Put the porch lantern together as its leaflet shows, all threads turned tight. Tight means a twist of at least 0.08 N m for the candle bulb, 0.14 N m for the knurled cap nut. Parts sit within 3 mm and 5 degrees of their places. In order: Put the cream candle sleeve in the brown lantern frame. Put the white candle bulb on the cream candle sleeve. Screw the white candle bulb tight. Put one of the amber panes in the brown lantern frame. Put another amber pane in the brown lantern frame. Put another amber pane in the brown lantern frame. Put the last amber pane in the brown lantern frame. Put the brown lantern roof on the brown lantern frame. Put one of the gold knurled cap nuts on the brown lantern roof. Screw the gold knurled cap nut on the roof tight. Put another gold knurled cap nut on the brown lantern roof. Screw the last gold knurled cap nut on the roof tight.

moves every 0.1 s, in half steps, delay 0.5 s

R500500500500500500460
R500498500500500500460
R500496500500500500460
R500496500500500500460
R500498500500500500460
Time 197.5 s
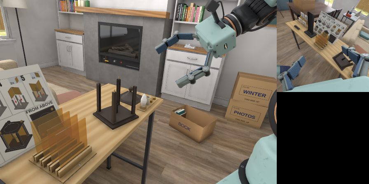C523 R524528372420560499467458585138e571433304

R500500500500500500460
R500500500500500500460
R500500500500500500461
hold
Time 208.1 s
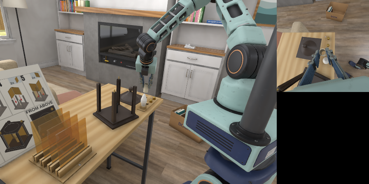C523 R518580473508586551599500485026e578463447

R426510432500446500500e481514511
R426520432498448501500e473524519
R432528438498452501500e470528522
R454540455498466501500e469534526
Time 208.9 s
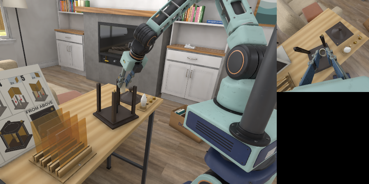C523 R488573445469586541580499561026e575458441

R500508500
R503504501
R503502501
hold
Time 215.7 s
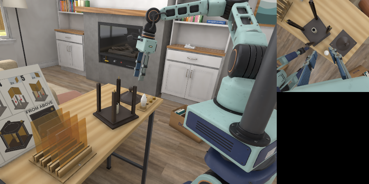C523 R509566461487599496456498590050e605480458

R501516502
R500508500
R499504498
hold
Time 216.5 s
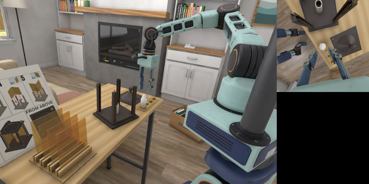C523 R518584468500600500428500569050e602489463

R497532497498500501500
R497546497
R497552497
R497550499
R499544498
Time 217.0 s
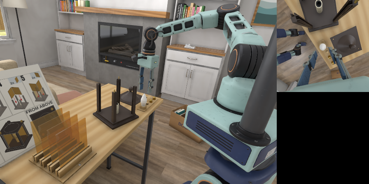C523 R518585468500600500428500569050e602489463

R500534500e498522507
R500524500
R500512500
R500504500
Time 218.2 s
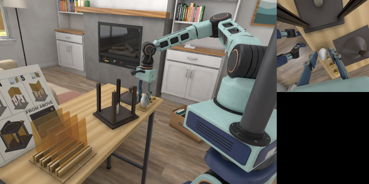C523 R517602467500600499428501569043e599499466

hold
R500482500
R500462500500498500500
R499446498500494500500
R494440496500486500500
R481452488500466500500e492488496
R468468478500444500500e478506504
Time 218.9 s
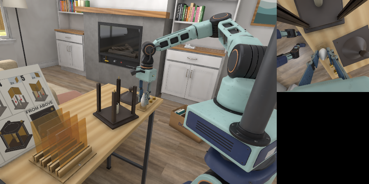C523 R517602467500600499428501569033e599499466

R462480473501432497500e466510506
R460482472502428499500
R459482470500424500500
R460480472500426500500
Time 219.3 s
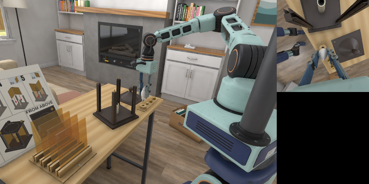C523 R516590466499600499422500562033e600492464

R457480471500426500500e463516505
R457480469500426500500
R457480469500426500500
R457480469500428500500
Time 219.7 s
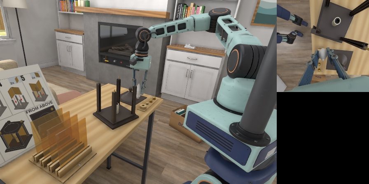C523 R507585460500600500401500515033e594494465

R454480468500428500500
R453478466500426500500e452512496
R454478468500430500500e452516496
R457484469502434499500
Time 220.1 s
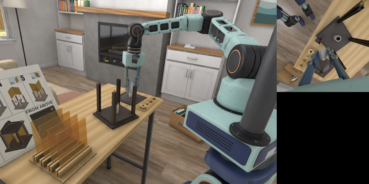C523 R498580454499600499409499459033e586496466

R468506478503450501500
R480530486501470502500
R492532495498486501500
R497524499
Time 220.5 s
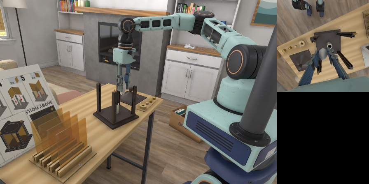C523 R488575446500600499445499417033e576497465

R500514500
R502510499
hold
R500502500
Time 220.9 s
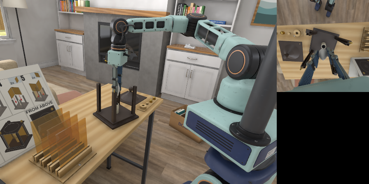C523 R482578442499600499474499403033e568501465

hold
hold
hold
R500502500
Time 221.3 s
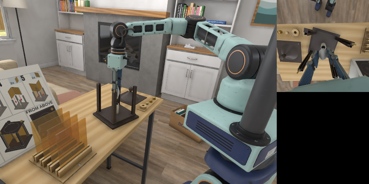C523 R482581442499600499475499403033e567502465

R501506497
R503508497
R505510496
R503510497
R502510499
R500510500
R500512500
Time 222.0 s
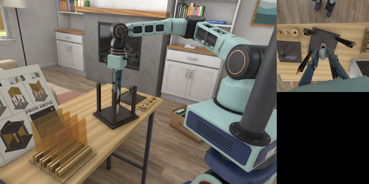C523 R482582442499600499475499403033e567503465

R500512500
R500512500
R500510500
R500500500
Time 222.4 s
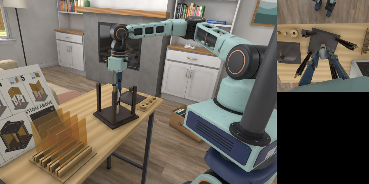C523 R483584441499600499475499403033e568504465

hold
hold
hold
hold
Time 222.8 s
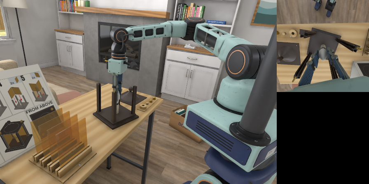C523 R483586441499600499475499403033e567505465

hold
R498500501500544500500
R498500501500588500500
R500500500500602500500e499484496
R501500502500606500500
R501500502500606500500
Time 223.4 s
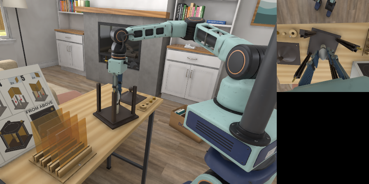C523 R483586441499600499475499403033e568504465

R501500504498606501500e502482495
R503500503499606503500
R504500505501602502500
R506500504500576500500e500486496
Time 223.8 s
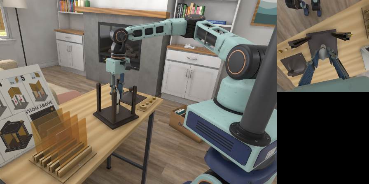C523 R482586441500600499430499429033e567502465

R506500504500548500500
R506500504502536499500
R508500504502536499500
R508500504502536499500
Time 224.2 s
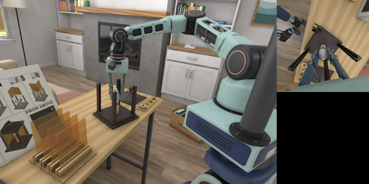C523 R482586441499600499400499501033e566497463

R508500504502540499500
R508500504499564498500e500486496
R510500503499590498500
R510500503499602498500e498476490
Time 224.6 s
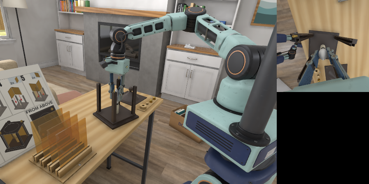C523 R482587441499600499410500545033e566495462

R511500502499600498500e496478489
R511500500499574498500e497480491
R511500500499548496500e495486493
R511500500499538496500e496490495
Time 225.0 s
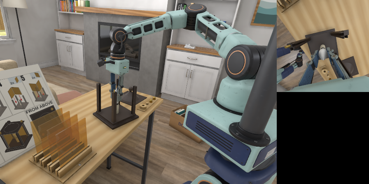C523 R481587441499600499433500574033e565492461

R512500498499536496500e498492494
R512500498499534496500e500492496
R512500498499538496500
R512500498497564497500
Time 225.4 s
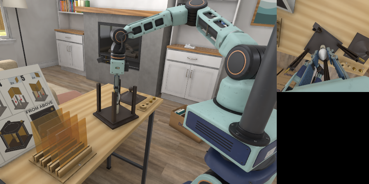C523 R481587441498600499495500600033e565487459

R512500498497592499500
R511500496497602499500
R511498496497604497500e491474482
R511498494497606497500e491474482
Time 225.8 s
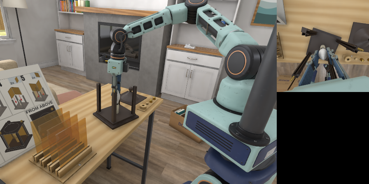C523 R481587442498600500523501597033e564485458

R509498495497604499500e490472478
R509496495497604499500e488470474
R508496493497606499500e488470473
R506496493499604498500e488470473
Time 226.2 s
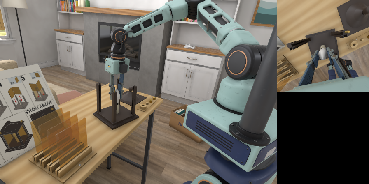C523 R481587442498600500575501566033e562480454

R506496493499598498500
R504494494499562498500
hold
R504494494498502501500
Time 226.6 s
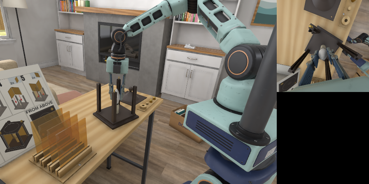C523 R482587442499600500600501491033e560474450

hold
hold
R502498499500500500500
hold
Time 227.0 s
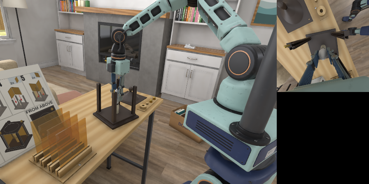C523 R482587442499600500573500432033e557469444

hold
hold
R500500500500500500500
hold
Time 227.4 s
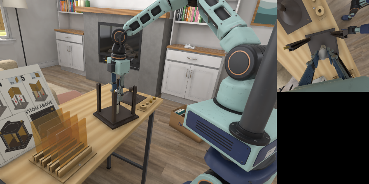C523 R482587442499600500572500430033e557469444

hold
hold
R500500500500500500511
hold
hold
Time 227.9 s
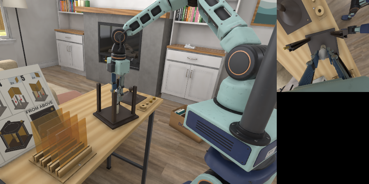C523 R482587442499600499571500430033e557469444

hold
hold
R501498497500468500500
R503496497499424498500
R503496497499402498500
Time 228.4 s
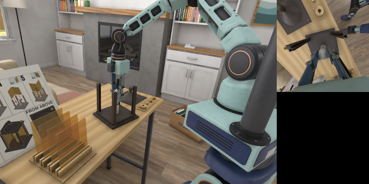C523 R482587442499600499571500430042e557469444

R499500498500396500500
R500500500500394500500e515532529
R500500500502394499500
R500500500501394502500
